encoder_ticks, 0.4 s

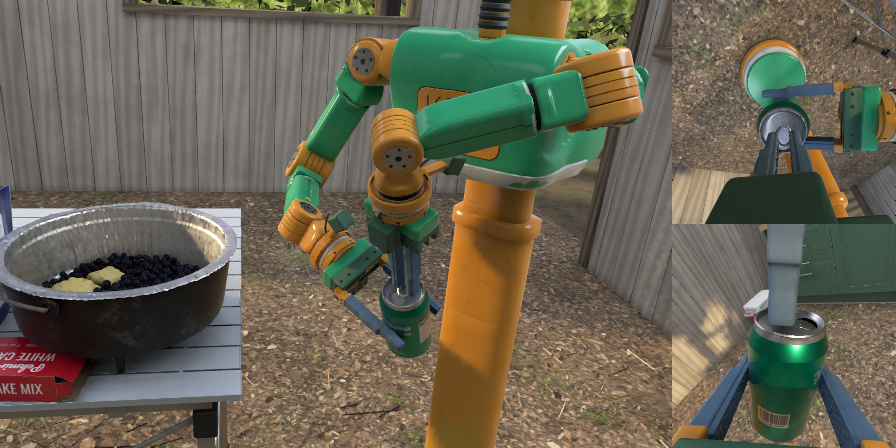R joints 5 31 -36 103 -89 53 -47, 278 41 86, 3 92 -38, 88 -21 -43, 64. L joints 101 14 -115 79 -50 79 -136, 303 35 156, -43 -10 -90, -14 -98 17, 12. Torso joints 736. Camera 925 361 508, -76 -54 -37, -60 80 5
2103,2401,1633,3218,1035,2651,1510,64,3193,2207,740,2952,1483,2949,498,12,736

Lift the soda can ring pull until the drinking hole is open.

2102,2401,1634,3216,1039,2652,1505,55,3176,2184,746,2887,1500,2993,465,0,736
